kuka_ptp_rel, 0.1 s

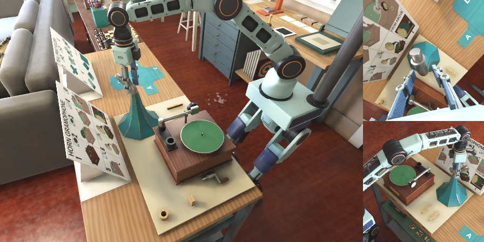R joints 27 47 10 53 -8 81 21, 619 -240 248, 0 0 -100, -64 -77 0, 54. Torso joints 340. Base. Camera 767 506 794, -32 -62 -72, -90 44 1

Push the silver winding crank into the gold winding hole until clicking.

PTP_REL {A1 -0.21, A2 -0.63, A3 0.02, A4 -1.22, A5 0.09, A6 1.85, A7 -0.19}
